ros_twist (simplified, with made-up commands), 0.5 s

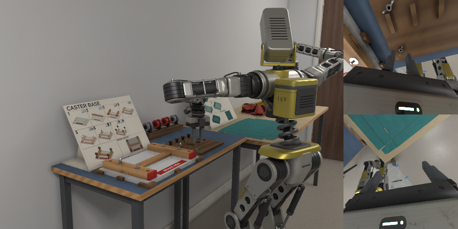R 292 -408 319, 0 0 -100, 0 -100 0, 110. L 278 272 64, 0 0 -100, -13 -99 0, 28. Base. Camera -991 1247 506, 82 -53 -19, -54 -84 0

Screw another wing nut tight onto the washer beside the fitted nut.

right_twist: {linear: {x: 0.000, y: 0.000, z: 0.000}, angular: {x: 0.00, y: 0.00, z: 0.00}}
right_gripper: {position: 0.110}
left_twist: {linear: {x: 0.000, y: -0.001, z: -0.022}, angular: {x: 0.00, y: 0.00, z: 0.00}}
left_gripper: {position: 0.028}
cmd_vel: {linear: {x: 0.000, y: 0.000}, angular: {z: 0.000}}
